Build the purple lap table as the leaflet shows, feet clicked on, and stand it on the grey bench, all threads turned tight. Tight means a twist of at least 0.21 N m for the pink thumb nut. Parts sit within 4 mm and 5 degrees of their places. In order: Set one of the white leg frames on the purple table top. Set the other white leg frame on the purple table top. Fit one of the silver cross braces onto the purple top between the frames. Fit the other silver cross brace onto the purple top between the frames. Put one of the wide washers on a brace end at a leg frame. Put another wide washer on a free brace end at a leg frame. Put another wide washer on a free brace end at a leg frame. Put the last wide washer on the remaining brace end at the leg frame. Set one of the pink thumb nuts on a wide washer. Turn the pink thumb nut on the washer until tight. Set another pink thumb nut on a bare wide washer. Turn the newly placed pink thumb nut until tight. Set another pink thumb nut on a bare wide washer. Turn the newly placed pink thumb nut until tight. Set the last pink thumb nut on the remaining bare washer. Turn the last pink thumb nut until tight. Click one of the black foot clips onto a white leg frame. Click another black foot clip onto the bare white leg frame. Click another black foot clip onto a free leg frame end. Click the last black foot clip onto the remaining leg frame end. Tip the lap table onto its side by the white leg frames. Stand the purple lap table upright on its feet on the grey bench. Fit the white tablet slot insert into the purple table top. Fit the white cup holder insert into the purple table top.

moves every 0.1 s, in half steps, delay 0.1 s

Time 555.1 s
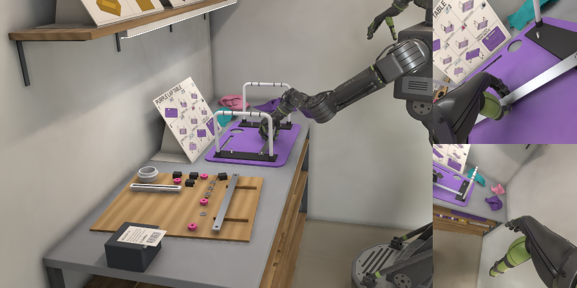C522 R687584771501600500423501564096t515488623i521606624m504606625r487607622l472604602e781569756 L555681721501600501595499470019t514472625i523438625m506437625r490457556l478458551e597621636

Lt500503500i500497500m500497500
R529510509 Lt500504500i500495500m500495500
L504500498t500506500i500492500m500492500r500502504l501502503
Lt501504500m500494500r500501503l501503504
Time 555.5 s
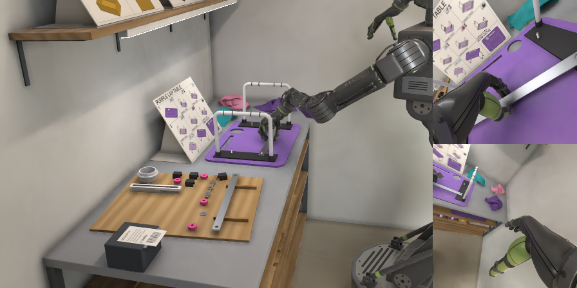C522 R687583771501600500423501564096t515488623i521606624m504606625r487607622l472604602e781569756 L555681721501600501595499470029t514476625i523432625m506432625r490458556l478458551e597621636

Lt501502500i500496500r500502507l500501504
Lt501500500r500501504l500501502
Ll500500502
L506496499t500499500r500500502
